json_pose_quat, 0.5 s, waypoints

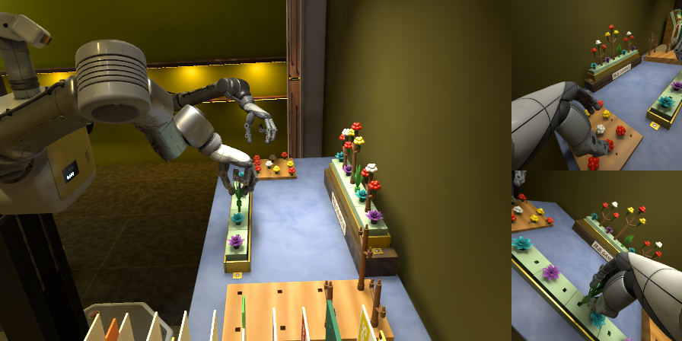R 571 -29 118, 0 0 -100, 98 19 0, 19, tips 16 34 134, 26 69 135, 6 69 135, -11 47 60. L 632 378 111, -9 -42 -90, -91 40 -9, 62, tips 12 -12 134, 25 -89 136, 7 -90 135, -11 -44 71. Base. Camera 640 -918 586, -2 91 -42, 100 0 -5
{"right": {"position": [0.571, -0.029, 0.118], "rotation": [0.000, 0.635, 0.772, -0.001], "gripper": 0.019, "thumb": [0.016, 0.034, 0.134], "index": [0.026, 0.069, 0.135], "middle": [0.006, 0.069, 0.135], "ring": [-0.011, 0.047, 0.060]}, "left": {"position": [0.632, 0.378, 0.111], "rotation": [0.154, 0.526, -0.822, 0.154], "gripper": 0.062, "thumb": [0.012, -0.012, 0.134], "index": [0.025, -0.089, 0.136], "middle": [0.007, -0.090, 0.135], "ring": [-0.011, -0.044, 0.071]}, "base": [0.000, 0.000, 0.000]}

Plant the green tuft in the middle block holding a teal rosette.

{"right": {"position": [0.571, -0.029, 0.106], "gripper": 0.004, "thumb": [0.016, 0.043, 0.131], "index": [0.025, 0.064, 0.134], "middle": [0.007, 0.065, 0.133], "ring": [-0.011, 0.046, 0.060]}, "left": {"thumb": [0.013, -0.012, 0.134]}}
